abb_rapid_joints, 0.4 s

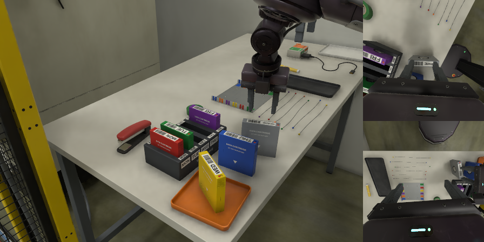R joints 146 41 -130 108 -80 38 146, 455 -232 308, 0 0 -100, 0 100 0, 110. L joints 109 14 -112 94 -59 17 -84, 488 -31 150, 5 -20 -98, -97 -23 0, 49. Torso joints 716. Camera 239 697 550, 50 -70 -51, -82 -56 -4
T_ROB_R: MoveAbsJ [146.1,40.6,-130.3,107.5,-79.6,37.9,145.6], vmax, fine, tool0;
T_ROB_R: g_MoveTo 110.0;
T_ROB_L: MoveAbsJ [109.5,13.9,-112.5,93.9,-58.8,16.5,-84.0], vmax, fine, tool0;
T_ROB_L: g_MoveTo 49.3;
Set_torso [715.7];

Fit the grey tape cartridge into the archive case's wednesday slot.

T_ROB_L: MoveAbsJ [108.0,13.6,-113.2,93.5,-57.7,15.4,-84.4], vmax, fine, tool0;
T_ROB_L: g_MoveTo 109.9;
